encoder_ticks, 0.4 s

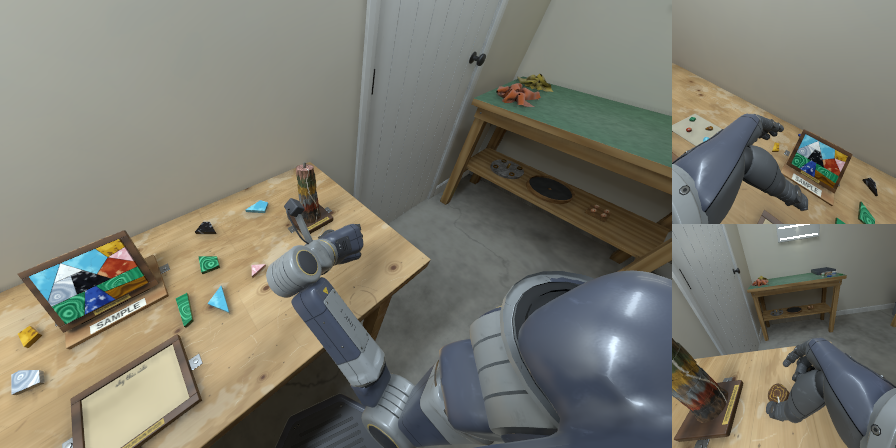R joints -61 18 31 109 -69 -98 110, 473 -177 920, 70 -11 -71, -7 -99 9, 40, tips 15 9 125, 15 84 126, 7 44 74, -10 40 66, -21 39 60. L joints 98 45 -32 130 62 -97 66, 361 422 1086, 66 -38 -64, -50 -87 0, 96, tips 15 12 123, 21 -106 124, 4 -106 125, -13 -107 122, -28 -104 102. Torso joints 535. Base. Head -21 48. Camera 105 -27 1395, 62 -24 -74, -36 -93 0
1357,2249,2400,3286,1264,932,3303,40,15,9,125,15,84,126,7,44,74,-10,40,66,-21,39,60,3160,2558,1688,3527,2753,940,2794,96,15,12,123,21,-106,124,4,-106,125,-13,-107,122,-28,-104,102,535,0,0,2048,1807,2593

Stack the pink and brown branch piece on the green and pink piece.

1327,2272,2392,3199,1183,817,3452,40,15,9,125,15,84,126,7,44,74,-10,40,65,-21,39,60,3160,2558,1688,3528,2753,940,2794,96,15,12,123,21,-106,124,4,-106,125,-13,-107,122,-28,-104,102,535,0,0,2048,1807,2593
